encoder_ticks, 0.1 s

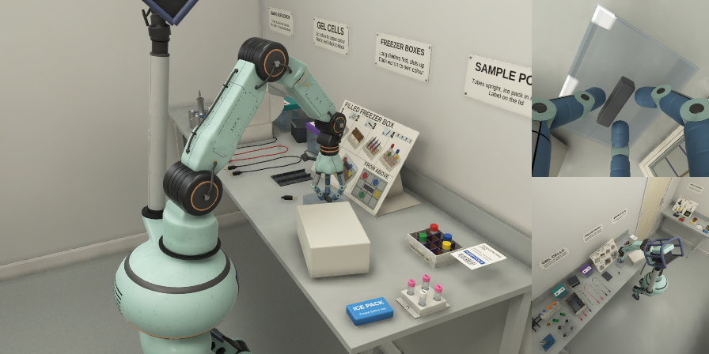R joints -16 25 106 -3 42 14, 442 134 59, -1 0 -100, 100 7 -1, 32, tips 0 -24 146, 21 12 147, -21 12 146. Torso joints 259. Base. Camera -263 -1127 813, 33 84 -43, 93 -38 -4
1865,2330,3250,2012,2524,2210,32,0,-24,146,21,12,147,-21,12,146,259,0,0,2048

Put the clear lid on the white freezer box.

1865,2330,3250,2012,2523,2210,25,0,-19,146,16,9,146,-17,10,146,259,0,0,2048
